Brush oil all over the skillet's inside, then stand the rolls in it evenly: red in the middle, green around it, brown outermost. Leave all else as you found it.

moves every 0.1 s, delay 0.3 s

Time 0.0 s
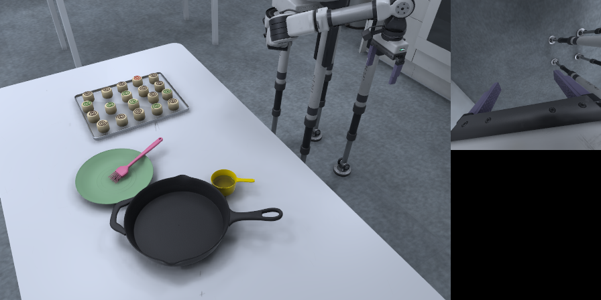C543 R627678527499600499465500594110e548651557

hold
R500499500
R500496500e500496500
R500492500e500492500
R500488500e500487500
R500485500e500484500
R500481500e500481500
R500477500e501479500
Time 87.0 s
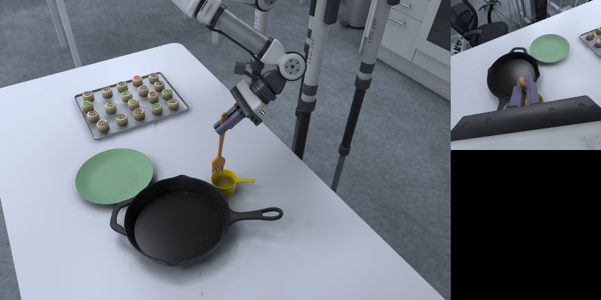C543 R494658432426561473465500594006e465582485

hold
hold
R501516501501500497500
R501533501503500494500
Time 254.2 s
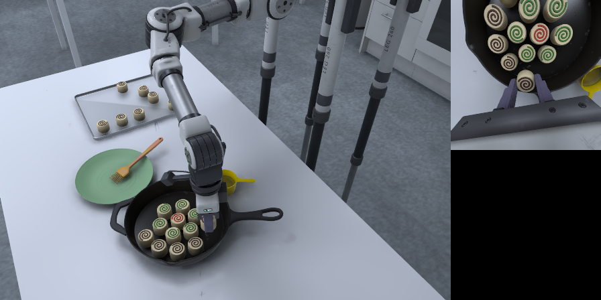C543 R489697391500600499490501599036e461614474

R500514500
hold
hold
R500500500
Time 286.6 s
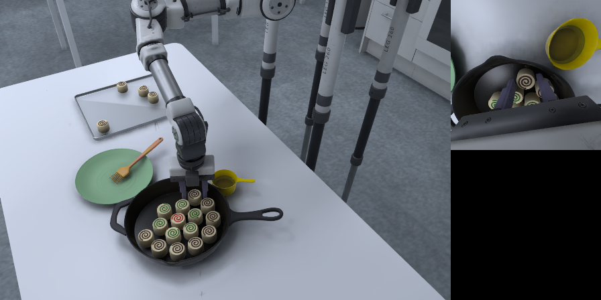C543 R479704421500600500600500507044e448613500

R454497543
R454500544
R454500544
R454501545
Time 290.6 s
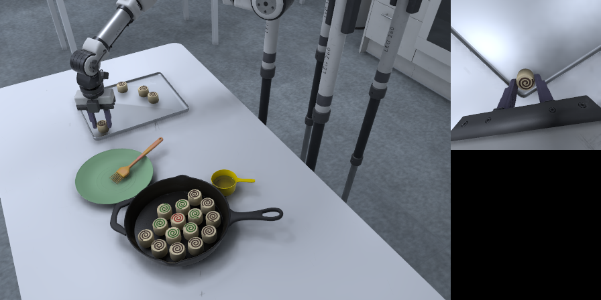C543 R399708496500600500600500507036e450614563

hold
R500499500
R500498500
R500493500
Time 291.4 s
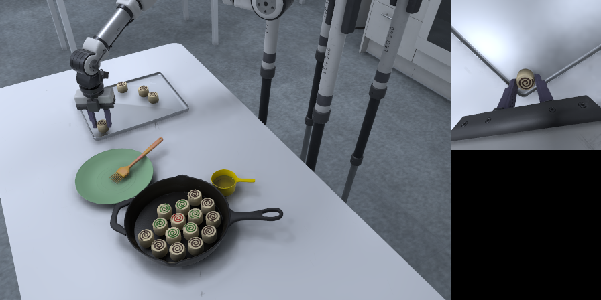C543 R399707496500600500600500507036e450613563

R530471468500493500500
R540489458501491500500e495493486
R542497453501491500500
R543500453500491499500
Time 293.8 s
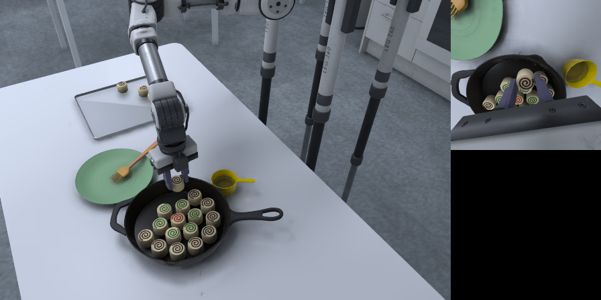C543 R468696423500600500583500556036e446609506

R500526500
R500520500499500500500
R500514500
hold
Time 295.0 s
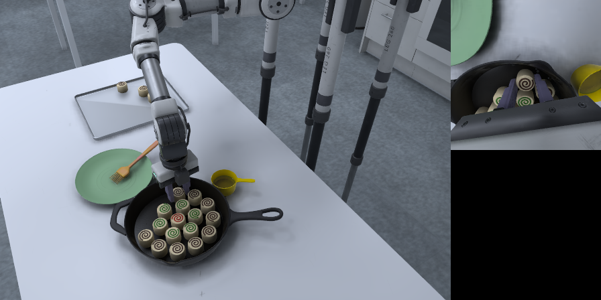C543 R468709422500600499583500556036e446616504

hold
hold
hold
hold
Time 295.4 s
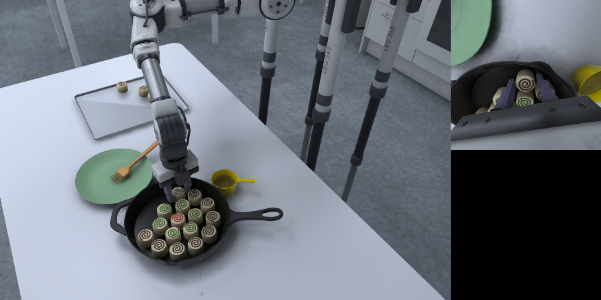C543 R468709423500600500583500556043e446616505

hold
hold
R500498500
R500490500
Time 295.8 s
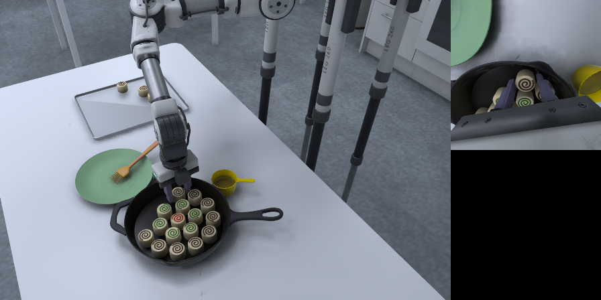C543 R468709423500600500583500556043e446616504

R499470501
R497457509
R492463530
R486480551500499500500
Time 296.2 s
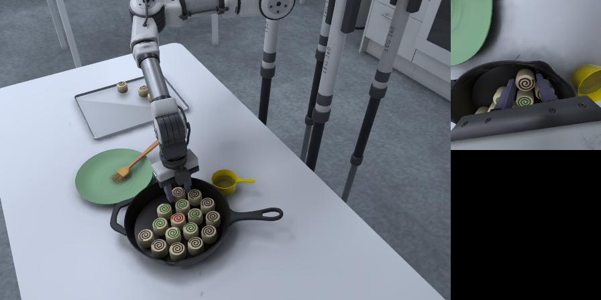C543 R468708423500600500583500556043e446615505

R481493562
R480498565501498500500
R481501566
R481501567
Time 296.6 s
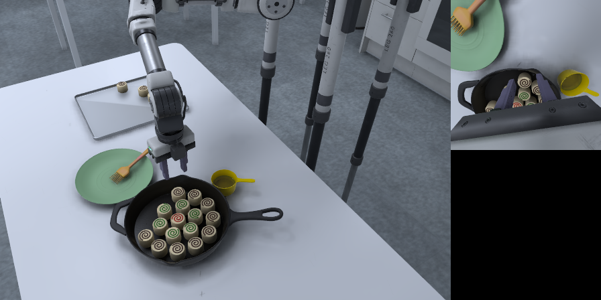C543 R465694433500600499583501556043e444605517

R481501566500499499500e513494567
R481501566500498500500
R481501566
R481501566501499500500
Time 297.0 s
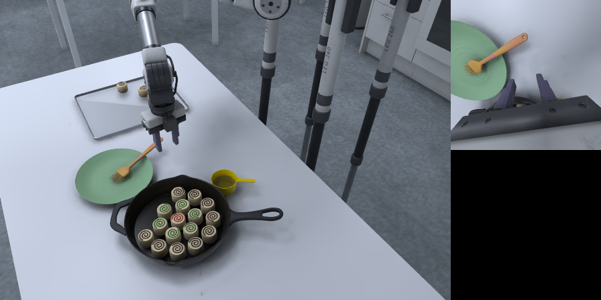C543 R457694460500600500582501558043e445601544

R480500566501499500500
R481500566500498500500
R481500567
R481501566500499500500
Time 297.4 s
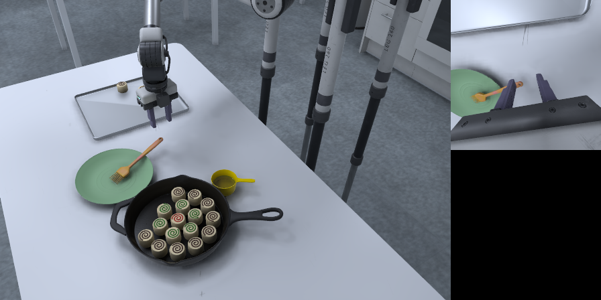C543 R449694486500600499580501560043e454597569

R481501566501499500500
R481503563501498500500
R484511555
R488518542
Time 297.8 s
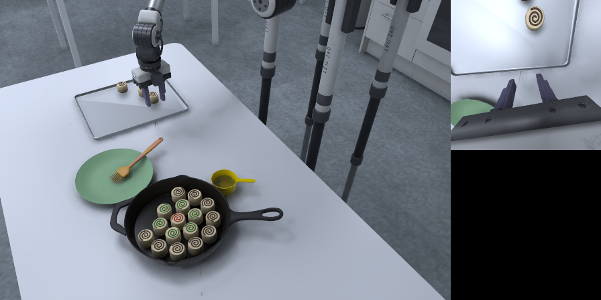C543 R441694513500600499579501561043e469593590

R493517523
R497510508
R499504500
hold
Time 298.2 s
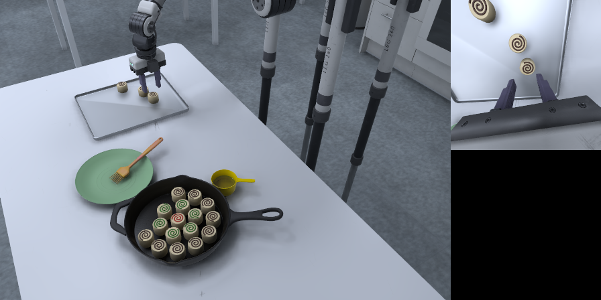C543 R435698535500600500578500563043e481594600

hold
R501510501
R501520501
R501522501
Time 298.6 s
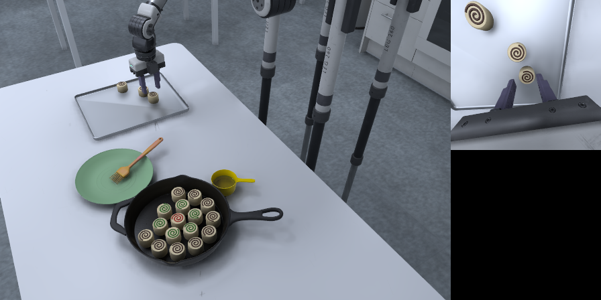C543 R434700538500600500578500563043e481595600

R500516500
R500509500
hold
hold
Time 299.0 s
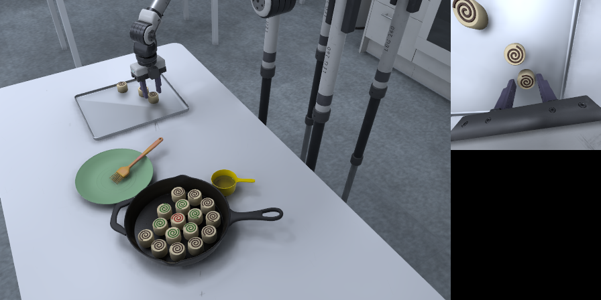C543 R434707538500600500578500563043e479599600

hold
R500500500500500500493
hold
hold
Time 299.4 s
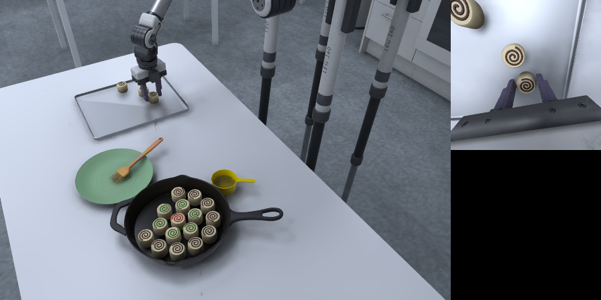C543 R434709538500600500578500563043e479600600

hold
hold
hold
hold
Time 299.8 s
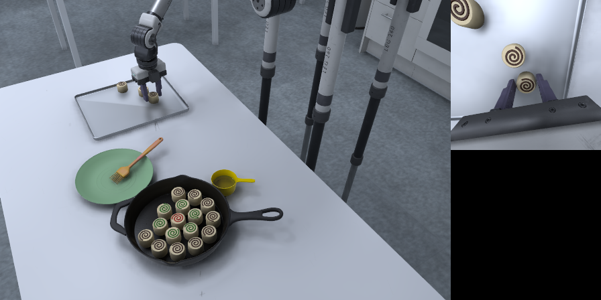C543 R434709538500600500578500563043e479600600

hold
hold
hold
hold
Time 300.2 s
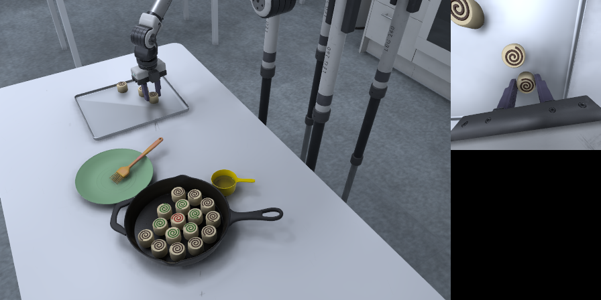C543 R434709538500600500578500563036e479600600

hold
R500499500
R500497500
R500492500
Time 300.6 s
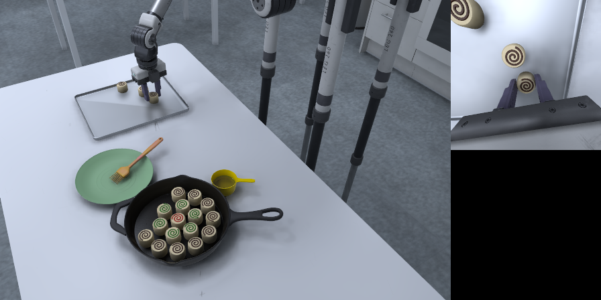C543 R434709538500600500578500563036e479600600

R500486500
R500473497500499500500
R501456490
R505455474500498500500
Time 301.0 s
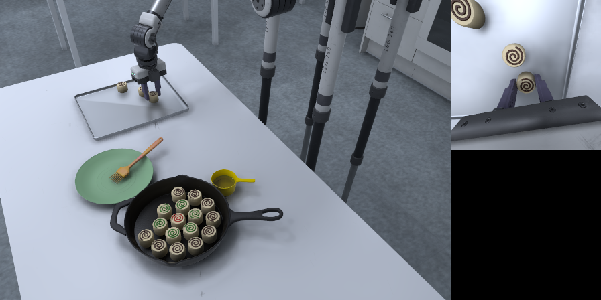C543 R434708538500600500578500563036e479599600

R509471454500497499500
R511490438500495499500e467502472
R512498433500495500500
R513499433500495500500
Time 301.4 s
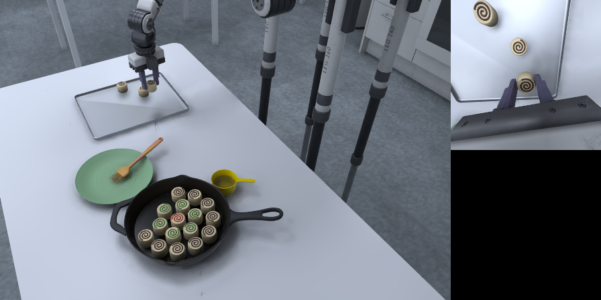C543 R435693534499600500577500564036e481590599

R512498434500495500500
R512499433499495500500
R512500434499496500500
R512500434500496500500
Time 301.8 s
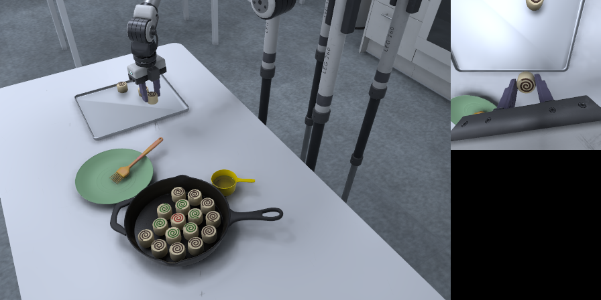C543 R440690508500600500573500569036e466591585

R512499434500495500500
R512499433500495500500
R512498434499495500500
R512499434499495500500
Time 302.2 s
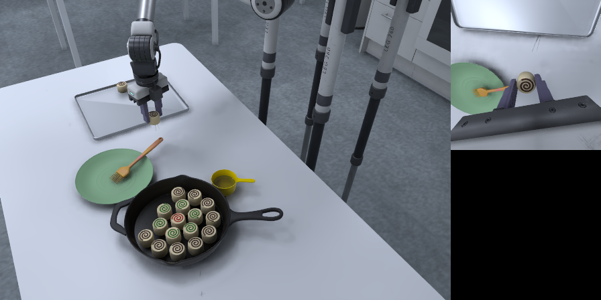C543 R445690481500600500568500573036e452595564

R512499434499495500500
R512499433500495500500
R512498434500495500500
R512504439499496500500
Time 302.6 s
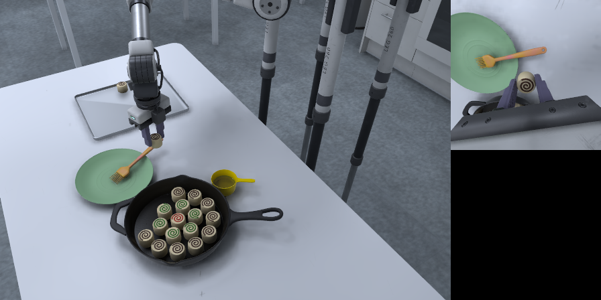C543 R449690454500600500563500578036e445599539

R510515449499497500500
R506520466
R502516484500498501500
R499508497499499501500
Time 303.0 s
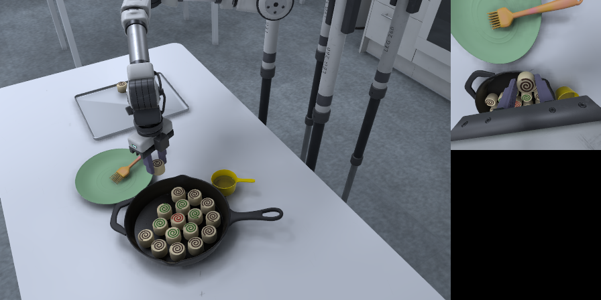C543 R454690428501600500558500582036e445603514

hold
hold
hold
R499510501
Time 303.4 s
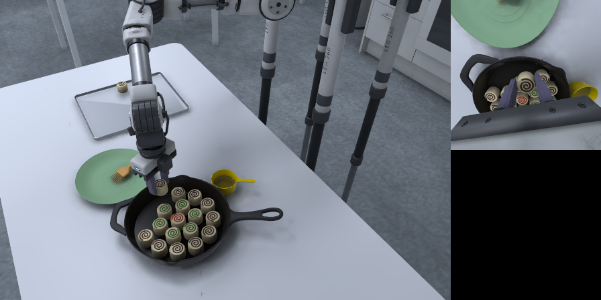C543 R456696419500600500556500583036e446608505

R499520502
R499527502
R499525500
R500521500
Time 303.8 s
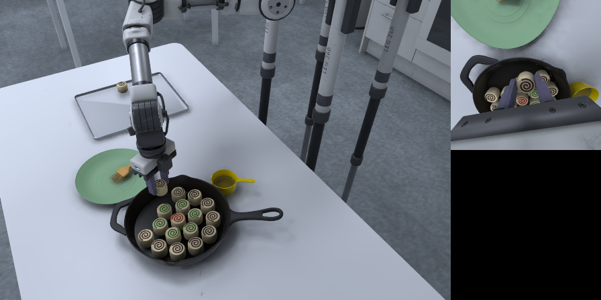C543 R456697419500600499556500583036e446609505

R500513500
R500507501
R500502500
hold
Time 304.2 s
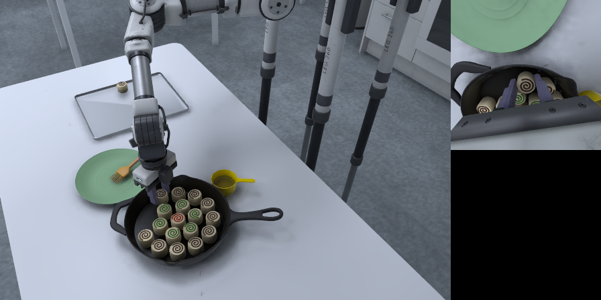C543 R456707420500600500556500583036e447614504

hold
R500500500500500500507
hold
hold
